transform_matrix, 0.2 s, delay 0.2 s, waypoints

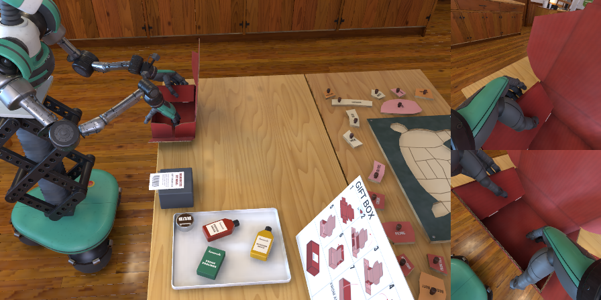R 527 -96 839, -37 13 -92, 89 33 -32, 96, tips 16 -12 122, 21 104 125, 4 108 125, -12 107 122, -28 105 102. L 605 87 860, 55 -42 -72, -52 -85 9, 61, tips 19 -11 125, 21 -97 126, 4 -77 125, -12 -77 122, -27 -86 109. Base. Camera 715 -1466 1892, 4 75 -66, 100 -6 -1
right matrix: -0.266 0.889 -0.373 0.527 0.935 0.332 0.125 -0.096 0.235 -0.315 -0.919 0.839; gripper: 0.096; thumb: 0.016 -0.012 0.122; index: 0.021 0.104 0.125; middle: 0.004 0.108 0.125; ring: -0.012 0.107 0.122; little: -0.028 0.105 0.102
left matrix: 0.649 -0.521 0.554 0.605 -0.327 -0.849 -0.416 0.087 0.687 0.089 -0.721 0.860; gripper: 0.061; thumb: 0.019 -0.011 0.125; index: 0.021 -0.097 0.126; middle: 0.004 -0.077 0.125; ring: -0.012 -0.077 0.122; little: -0.027 -0.086 0.109
base: 0.000 0.000 0.000

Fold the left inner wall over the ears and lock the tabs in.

right matrix: -0.251 0.874 -0.417 0.523 0.940 0.323 0.112 -0.097 0.233 -0.364 -0.902 0.826; thumb: 0.015 -0.008 0.123; index: 0.021 0.106 0.124; middle: 0.003 0.109 0.125; ring: -0.015 0.101 0.124
left matrix: 0.711 -0.403 0.576 0.599 -0.261 -0.912 -0.315 0.090 0.653 0.074 -0.754 0.849; gripper: 0.047; thumb: 0.016 -0.025 0.124; index: 0.021 -0.091 0.127; middle: 0.004 -0.072 0.125; ring: -0.012 -0.081 0.122; little: -0.027 -0.084 0.109
